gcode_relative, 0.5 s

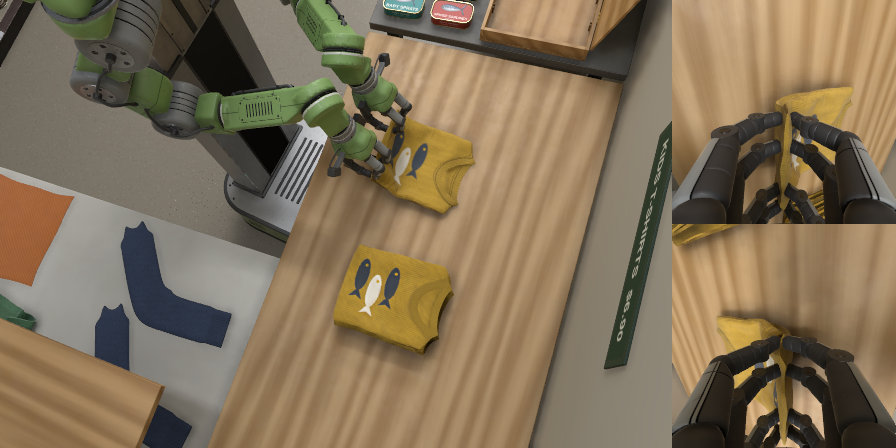R 423 -97 880, 34 2 -94, -94 -7 -34, 0, tips 18 -10 144, 18 6 142, -18 8 143, -18 -9 144. L 416 17 880, 34 2 -94, 94 7 34, 3, tips 18 11 144, 18 -8 142, -18 -9 143, -18 11 144. Base. Camera 753 -487 2052, -28 19 -94, 87 46 -17

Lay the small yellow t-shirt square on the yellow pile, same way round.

T1 G91 G1 X5.5 Y1.3 Z9.5 A0.3 B-1.7 C0.3 S0.0
T2 G91 G1 X5.9 Y1.7 Z9.3 A0.5 B-1.7 C0.1 S0.0
T2 M100 (index) 0.0 1.7 -0.8
T2 M100 (middle) 0.0 0.9 -0.3
T2 M100 (ring) 0.0 -1.4 -0.9
